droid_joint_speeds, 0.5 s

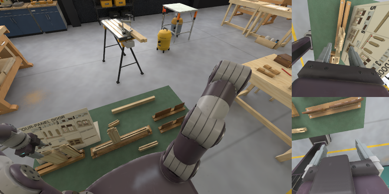R joints 60 21 27 104 0 28 -60, 239 -499 1025, 0 0 -100, 0 -100 0, 94. L joints 32 34 20 88 0 38 -122, 426 414 1020, -1 0 -100, 100 -1 -1, 54. Torso joints 819. Base. Camera 13 -32 1693, 60 -27 -75, -41 -91 0

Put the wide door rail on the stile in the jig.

[0.00, 0.00, 0.00, 0.00, 0.00, 0.00, 0.00, 0.00, 0.02, 0.21, 0.08, -0.09, 0.02, -0.21, -0.02, 0.42, 0.000, 0.000, 0.000, 0.000]
